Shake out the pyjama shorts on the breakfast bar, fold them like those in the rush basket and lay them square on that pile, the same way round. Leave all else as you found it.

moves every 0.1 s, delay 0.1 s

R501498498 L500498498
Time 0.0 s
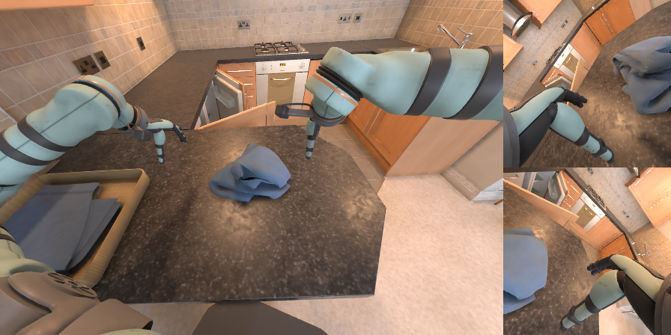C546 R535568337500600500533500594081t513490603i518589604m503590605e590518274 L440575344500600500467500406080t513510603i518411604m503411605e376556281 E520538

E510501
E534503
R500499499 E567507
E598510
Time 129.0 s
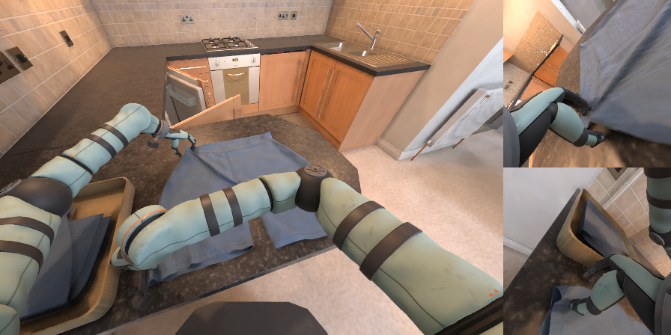C547 R438610276500600500400500510042t513512604i518566605m503567605e530567300 L435611376500600500424500435041t513487605i518433605m503434605e400569292 E500539

R501500499 L501499499
L501500499
Rt500503500i500497500m500497500 Lt500498500i500503500m500503500
Rt500505500m500499500 Lt500496500m500501500
R501499499t501517497i499489498m500495499 Lt501484497i500510498m500505499
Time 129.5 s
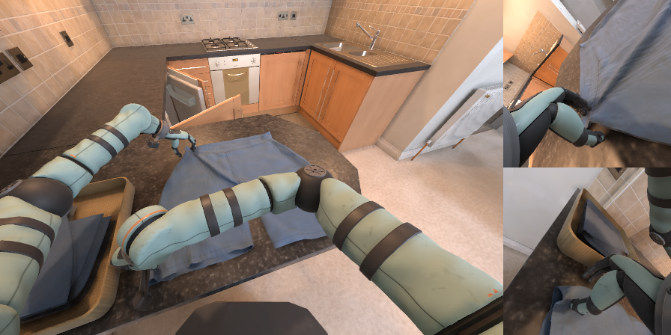C547 R438611276500600500400500510039t513513604i518565606m503565605e530568300 L435611376500600500424500435040t513487605i518434605m503435605e400569292 E500539

Rt500501500i500499500m500499500 Lt500499500i500501500m500501500
Rt501512497i500491498m500495499 L501500498t501487497i500510498m500506499
R501499499t500494501i500503501m500499501 L501500498t499506501i500498501m500501501
R501500499t500499501i500499501m500498501 Lt499501501i500500501m500502501
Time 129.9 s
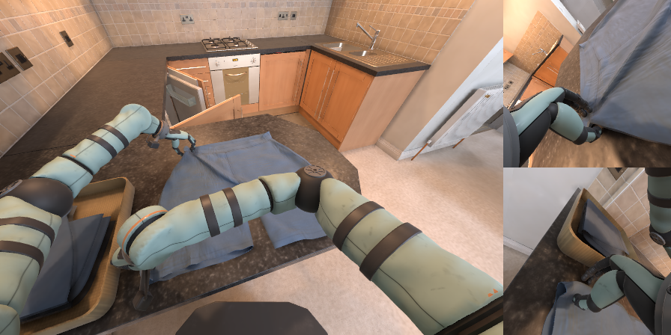C547 R438611276500600500400500510024t513523603i518558604m503562605e530568300 L435611376500600500424500435025t513477603i518441604m503438604e400569292 E500539

Rt500497501i500501500m500500501 L500500499t499504501i500498501m500499501
R501499499t501512498i500491498m500496499 Lt501488498i500507499m500503500
Rt500501500i500498499m500499499 L501501499t502475492i499515496m500508498
R501500499t500509498i500494499m500496499 Lt500498500i500504500m500505500
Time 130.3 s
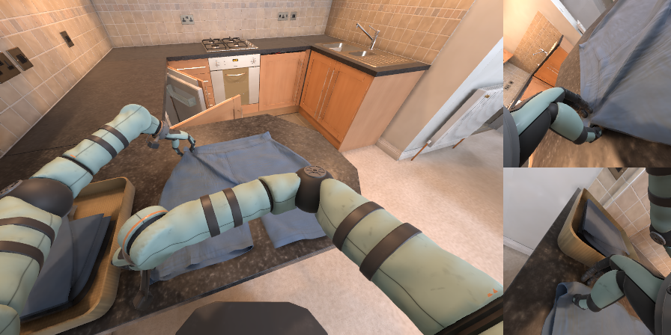C547 R438611276500600500400500510020t513525603i518555604m503560605e530568300 L435611376500600500424500436021t513475604i518443605m503440605e400569292 E500539

Rt502519493i499487496m500491498 Lt499505502i500501501m500504501
Rt504531485i499478492m500487496 Lt499505502i500498501m500499501
R500500499t504527486i499481492m500488496 Lt501486495i500508497m500504498
R501500500t503518491i500485494 Lt503473488i500516494m500509497
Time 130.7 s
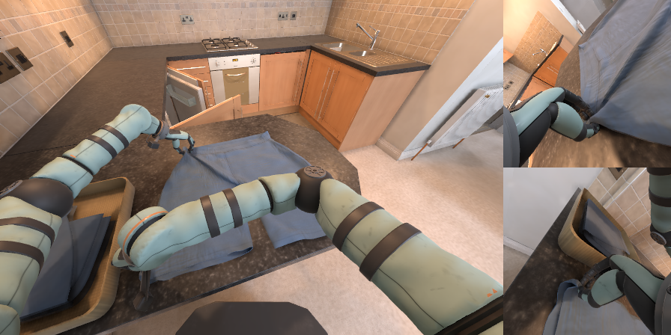C547 R438611276500600500400500510000t514541598i516546602m503550602e530568300 L435611376500600500424500436013t513472604i517448604m503444605e400569292 E500539

Rt502507498i501488496m500498501 Lt502481492i500512496m500507498
R501499499t501501501i502492498m500501502 Lt501490496i499507498m500503500
Rt501497502i501494499m500502502 L501500498t501494499i499505499m500500501
R501500499t501496502i501496499 Lt500498500i499503500m500499501
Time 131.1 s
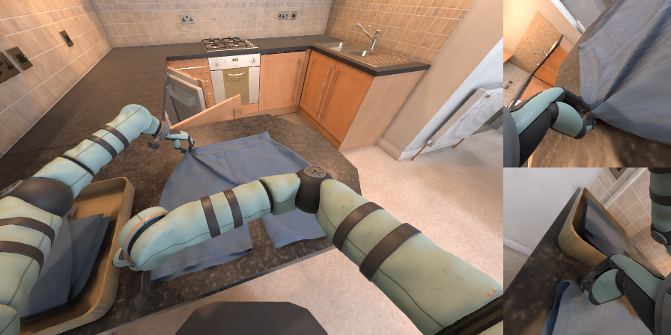C547 R438612276500600500400500510000t513542599i516547604m503547603e530568300 L435611376500600500424500435001t513464601i518451604m503449603e400569292 E500539

Rt500495503i501497500m500501501 Lt500500501i500502500
Rt500485504i501508501m500506502 Lt500501501
R501499500i501510502 L501499499t500501501i500501500m500499501
R501499499i501512501
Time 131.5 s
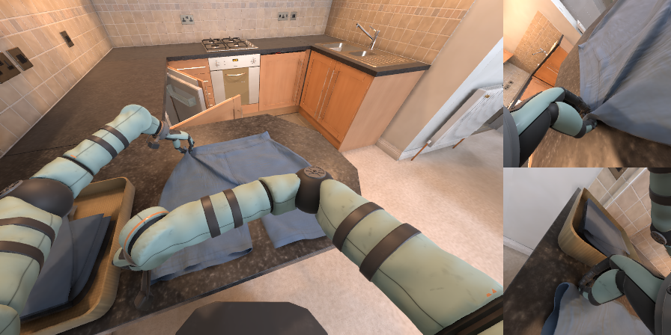C547 R438612276500600500400500510004t513532603i518547604m503551604e530568300 L435611376500600500424500435003t513466603i518452604m503449604e400569292 E500539

Rt500493502i500509502
Rt500495501i500507501 Lm500500501
Rt500496501
L501499499
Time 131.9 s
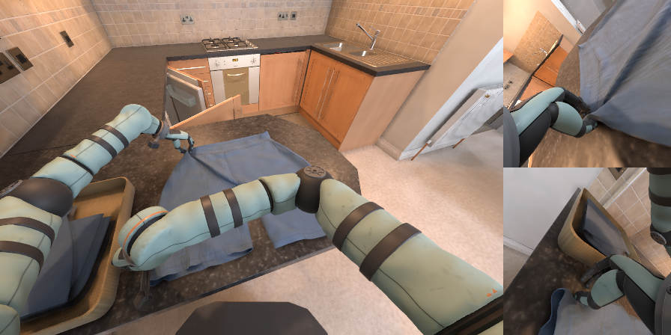C547 R438611276500600500400500510018t513525604i518557605m503554605e530568300 L435611376500600500424500435004t513467603i518452604m503449605e400569292 E500539

Rt500495501i500504500m500502500 Lt501499500i500501500
R501494499500499502500t500490501i500509500m500507500 Lt502489496i500508498m500504499
R502485499500497505500t500493501i500505500m500502500 Lt503477488i499515493m501508496
R504480501500497505500t500493500i500503500m500506500 Lt505469481i499522489m501511495
R506479503t500500499i500498500m500503500
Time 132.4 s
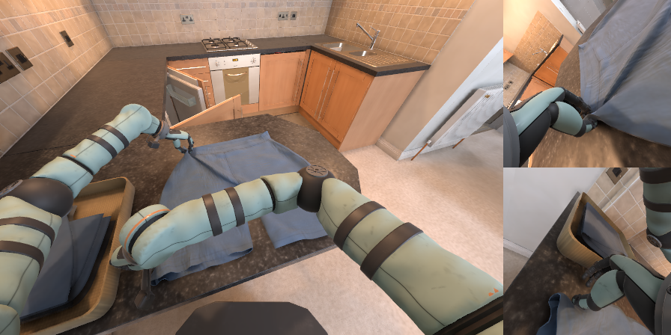C547 R438608276495600500400496507030t513518605i518563606m503558605e533567301 L435611376500600500424500435000t513465603i517452604m504452603e400569292 E500539

R507484503t500496499i500502500m500507500 Lt505469481
R508491503t500492500i500508500m500511500 Li499523488m500508496
R508500504t500486500i500513500m500514500
R506508504t500489500 Lt505469480m500509496
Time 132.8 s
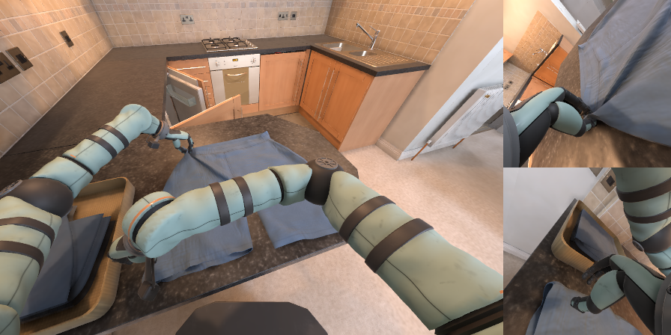C547 R440602277494600500400494506038t513514604i518565606m503565605e535565302 L435611376500600500424500435000t513464603i517452605m504453603e400569292 E500539

R503512501
R502512500
R502510499 Lt505468480
R501509499 Li498523488
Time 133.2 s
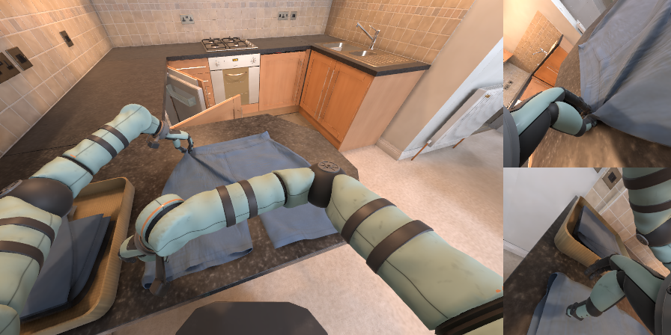C547 R442607279494600500400494506059t512504605i518575606m503575605e537568302 L435611376500600500424500435000t513464603i518452605m504454603e400569292 E500539

R501506499
hold
hold
hold
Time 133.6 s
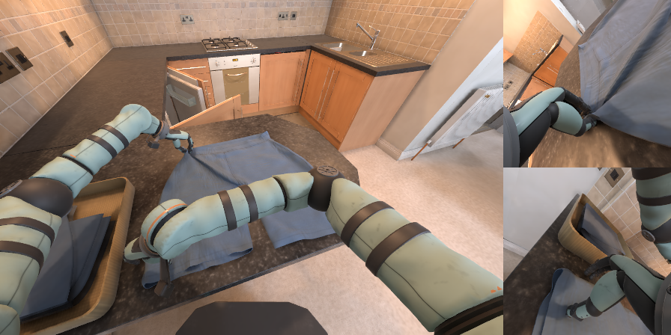C547 R442610279495600500400495507059t512503604i518575606m503575605e537570302 L435611376500600500424500435000t513464603i518452605m504454603e400569292 E500539

Lm501509496
R501500499
hold
R500500499t500501500m500499500 Li499524487
Rt500505500i500496500m500495500
R501500500
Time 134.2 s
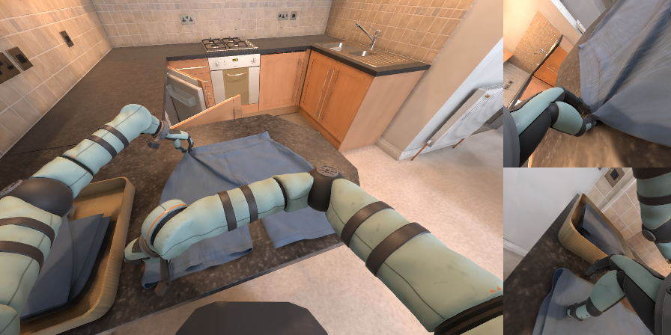C547 R442611279495600500400495507059t512503604i518575606m503575605e537570302 L435611376500600500424500435000t513464603i518452605m505454604e400569292 E500539

Ri500496500
Rt500507500i500497500
Rt500501500i500500499
Rt500504500i500498500m500498500
Rt501510500i500494500m500495500
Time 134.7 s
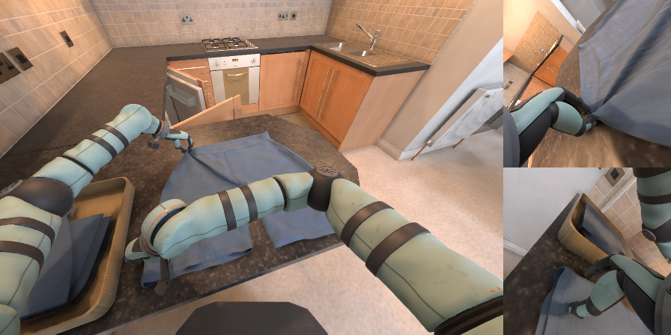C547 R442611279495600500400495507050t512507604i518571605m503570605e537570302 L435611376500600500424500436000t513464603i517452605m505454604e400569292 E500539

Rt501514499i500491500m500494499
Rt502525496i499485498m500491499
Rt503535489i499477494m500486497
Rt503532487i499478493m501485496
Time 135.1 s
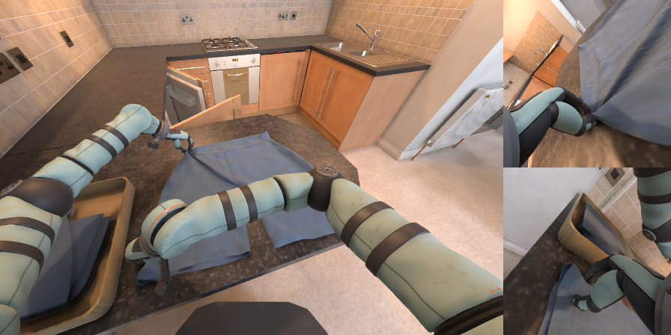C547 R442611279495600500400495507015t514530601i517555603m503561604e537571302 L435611376500600500424500436000t513464603i517452605m505454604e400569292 E500539

Rt502520491i500484495m501487497
R501499499t501506498i500492498m500494499
Rt500500501i500495500m500497501
R501500499t499497502i500497500m500498501
Rt499495502i500498500
Rt499495502i501500500m500500501
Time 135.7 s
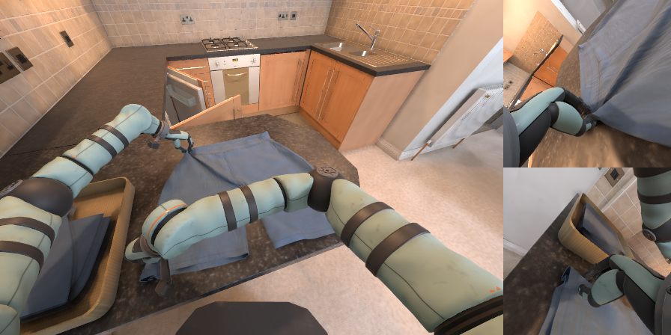C547 R442611279494600500400494507002t514536600i517550604m504551604e537571302 L435611376500600500424500435000t513464603i517452605m505454604e400569292 E500539

R501499499t499492504i501504502m500502502
Rm500502501
Rt501509498i499495499m500497499
R501500499t503523489i499484493m500491496
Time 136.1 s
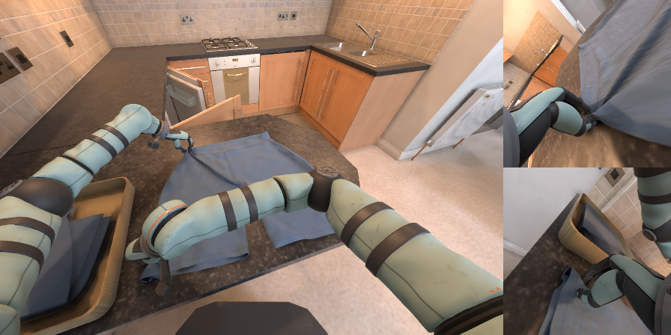C547 R442611279495600500400495507010t513530604i518553605m504552605e537571302 L435611376500600500424500436000t513464603i517452605m505454604e400569292 E500539

Rt503525488i499482493m500490496
Rt504527484i499481491m500489496
Rt504528483m500489495
Rt505529482i498481490m500488495
Ri498480490
